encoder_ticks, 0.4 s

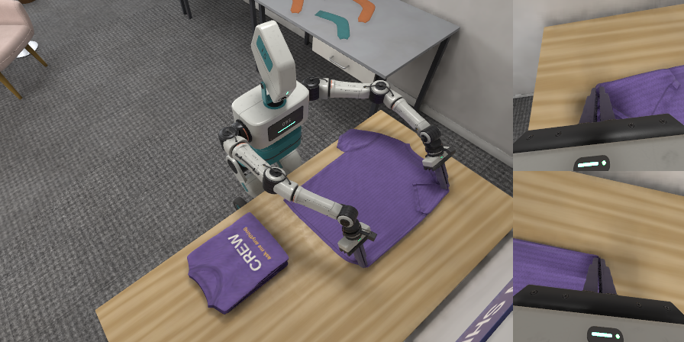R joints 96 4 -106 29 -84 62 24, 760 -133 806, 46 2 -89, 4 -100 0, 4. L joints 95 43 -102 52 -89 48 11, 745 412 801, 61 -1 -79, 0 -100 1, 7. Torso joints 189. Base. Camera 923 -647 2097, -50 29 -82, 61 79 -8
3142,2088,837,2374,1092,2759,2326,4,3123,2539,890,2645,1040,2595,2177,7,189,0,0,2048

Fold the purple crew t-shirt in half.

3212,2187,788,2624,1017,2714,2509,1,3154,2607,873,2768,976,2568,2257,6,189,0,0,2048
